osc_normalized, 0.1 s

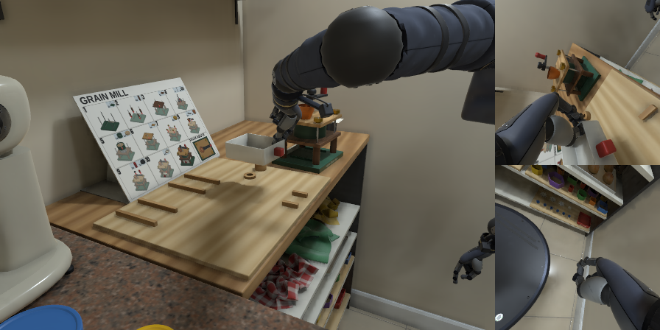R 96 -290 487, -37 0 -93, 93 0 -37, 0, tips 32 78 95, 29 110 121, 5 40 64, -10 37 59, -22 37 54. L 467 323 1044, 45 15 -88, -31 95 0, 0, tips 15 -40 124, 25 -51 125, 8 -52 124, -10 -43 56, -22 -42 51. Camera -155 956 1308, 71 -61 -35, -65 -76 -1

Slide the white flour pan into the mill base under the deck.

[0.000, 0.000, 0.000, 0.000, 0.000, 0.000, 1.00, 0.000, 0.000, 0.000, 0.000, 0.000, 0.000, 0.000, 0.000, 0.000, 0.000, 0.000, 0.000, 0.000, 0.000, 0.000, -0.016, -0.129, 0.065, 0.004, -0.006, -0.023, 1.00, 0.000, 0.000, 0.000, 0.000, 0.000, 0.000, 0.000, 0.000, 0.000, 0.000, 0.000, 0.000, 0.000, 0.000, 0.000]
